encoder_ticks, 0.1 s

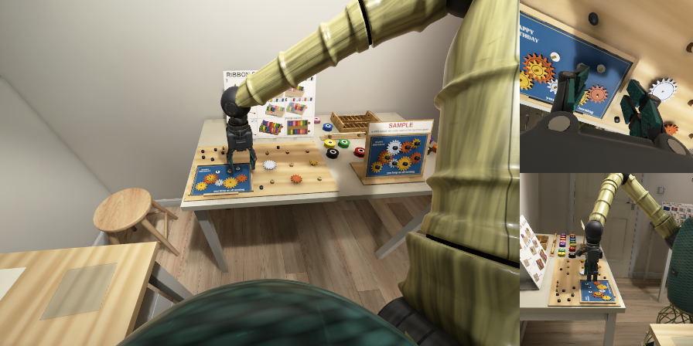R joints 137 22 44 115 -54 -56 63, 637 -43 854, 0 0 -100, 1 -100 0, 65. Torso joints 449. Camera 131 -16 1301, 70 -13 -70, -19 -98 0
3602,2302,2547,3353,1432,1407,2760,65,449

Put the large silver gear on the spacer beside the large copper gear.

3631,2331,2496,3365,1432,1416,2845,65,449
